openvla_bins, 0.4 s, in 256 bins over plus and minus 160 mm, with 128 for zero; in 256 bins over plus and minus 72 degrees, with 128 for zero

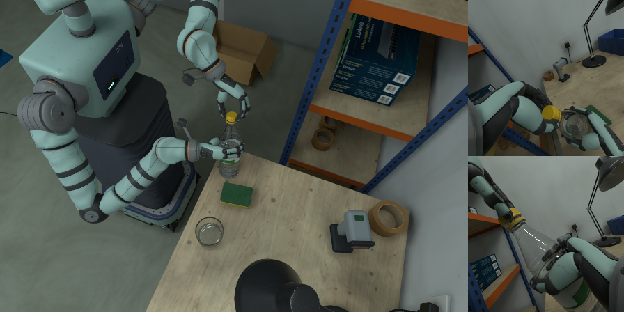R 9 -42 925, 78 -38 50, 63 52 -58, 31, tips 14 14 103, 16 62 104, -1 55 107. L -5 -107 843, -5 75 66, -98 -17 12, 24, tips 12 -20 105, 18 -55 105, 3 -57 105. Camera 954, 3 -47 -88

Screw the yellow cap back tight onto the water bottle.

128 128 128 128 128 128 52 128 128 128 128 128 128 128 128 128 126 128 129 124 180 173 28 128 130 129 128 128 128 128 128 128
